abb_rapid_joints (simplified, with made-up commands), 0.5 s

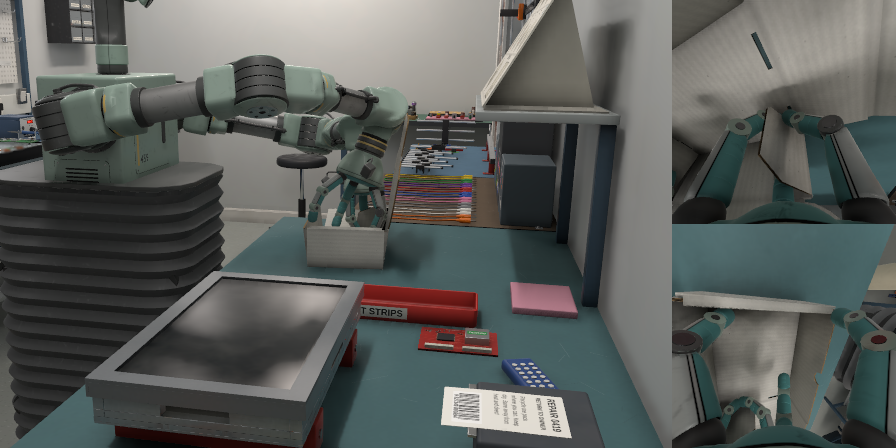R joints 103 2 -115 60 -103 124 24, 515 -62 74, -32 -24 -92, -92 30 24, 116, tips 0 -68 146, 56 33 147, -57 33 147. L joints 76 25 -72 92 -144 117 127, 545 96 16, 9 -9 -99, -23 97 -11, 0, tips 0 6 144, 4 -8 145, -7 -6 146. Torso joints 266. Base. Camera 755 -1368 404, -18 95 -24, 98 19 1
T_ROB_R: MoveAbsJ [103.3,2.3,-114.6,60.0,-103.2,123.6,24.2], v10, fine, tool0;
T_ROB_R: g_MoveTo 116.3;
T_ROB_R: Set_thumb [0.0,-67.8,146.3];
T_ROB_R: Set_index [56.5,32.7,146.8];
T_ROB_R: Set_middle [-56.6,32.5,146.9];
T_ROB_L: MoveAbsJ [76.1,25.5,-71.9,92.2,-143.9,116.9,127.3], v10, fine, tool0;
T_ROB_L: g_MoveTo 0.0;
T_ROB_L: Set_thumb [0.0,5.8,144.3];
T_ROB_L: Set_index [3.5,-8.1,145.3];
T_ROB_L: Set_middle [-6.8,-6.4,146.0];
Set_torso [266.4];
Set_base [0.0,0.0,0.0];

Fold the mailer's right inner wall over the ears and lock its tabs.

T_ROB_R: MoveAbsJ [101.4,0.3,-116.0,57.2,-104.2,123.9,27.4], v40, fine, tool0;
T_ROB_R: g_MoveTo 117.7;
T_ROB_R: Set_thumb [0.0,-68.8,146.5];
T_ROB_R: Set_index [56.9,32.8,146.8];
T_ROB_R: Set_middle [-57.1,32.6,146.8];
T_ROB_L: MoveAbsJ [74.4,25.1,-72.6,90.6,-144.0,116.0,126.9], v20, fine, tool0;
T_ROB_L: Set_thumb [0.0,-4.5,139.4];
T_ROB_L: Set_index [-9.1,5.2,136.1];
T_ROB_L: Set_middle [7.8,4.3,136.3];
